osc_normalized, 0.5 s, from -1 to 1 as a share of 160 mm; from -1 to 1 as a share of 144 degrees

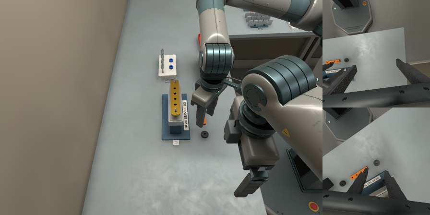R 534 55 113, 0 0 -100, 65 76 0, 52. L 503 274 247, 0 0 -100, 0 100 0, 128. Base. Camera 647 477 729, 5 -61 -79, -100 -1 -5

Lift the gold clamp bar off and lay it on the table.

[0.439, -0.383, 0.277, 0.000, 0.000, -0.239, 0.18, 0.000, 0.000, 0.000, 0.000, 0.000, 0.000, -1.00, 0.000, 0.000, 0.000]
